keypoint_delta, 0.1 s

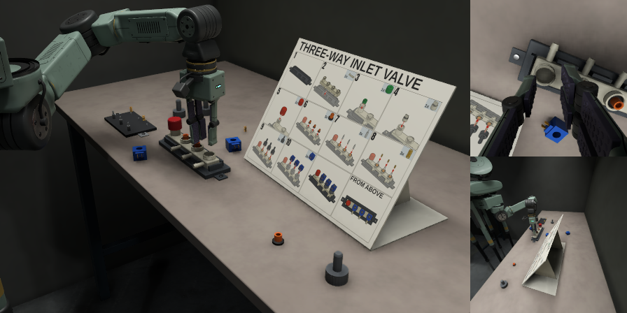R -77 452 1049, 0 100 0, -82 0 58, 27. Base. Camera 1391, -1 44 90, 100 2 0

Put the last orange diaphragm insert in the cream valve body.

R522498454501500500501500500 B500500500
